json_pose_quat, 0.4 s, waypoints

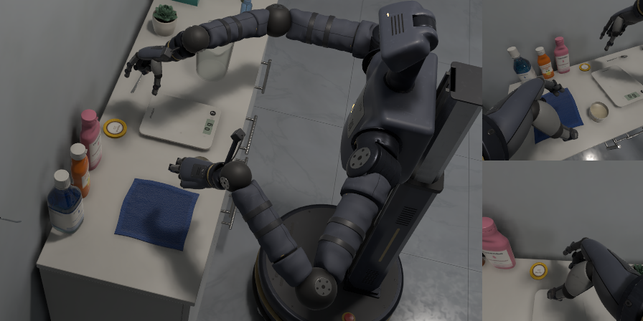R 719 3 180, 17 33 -93, 93 -37 4, 56, tips 15 -1 125, 15 95 125, 6 43 74, -10 40 65, -22 39 59. L 493 261 184, 0 -47 -88, -100 0 0, 84, tips 15 2 124, 24 -97 126, 6 -96 125, -10 -41 66, -21 -39 60. Camera 344 1295 1632, 3 -61 -79, -97 -20 12
{"right": {"position": [0.719, 0.003, 0.180], "rotation": [0.089, -0.810, -0.555, -0.166], "gripper": 0.056, "thumb": [0.015, -0.001, 0.125], "index": [0.015, 0.095, 0.125], "middle": [0.006, 0.043, 0.074], "ring": [-0.010, 0.040, 0.065], "little": [-0.022, 0.039, 0.059]}, "left": {"position": [0.493, 0.261, 0.184], "rotation": [0.170, 0.686, -0.686, 0.172], "gripper": 0.084, "thumb": [0.015, 0.002, 0.124], "index": [0.024, -0.097, 0.126], "middle": [0.006, -0.096, 0.125], "ring": [-0.010, -0.041, 0.066], "little": [-0.021, -0.039, 0.060]}}

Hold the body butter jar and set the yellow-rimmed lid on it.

{"right": {"position": [0.782, 0.048, 0.051], "rotation": [0.140, -0.846, -0.441, -0.266], "gripper": 0.060, "thumb": [0.015, -0.004, 0.124], "index": [0.016, 0.097, 0.125], "middle": [0.007, 0.044, 0.074], "ring": [-0.010, 0.040, 0.066], "little": [-0.021, 0.039, 0.060]}, "left": {"position": [0.506, 0.183, 0.081], "rotation": [0.311, 0.635, -0.633, 0.315], "thumb": [0.015, 0.003, 0.124], "index": [0.024, -0.097, 0.125]}}
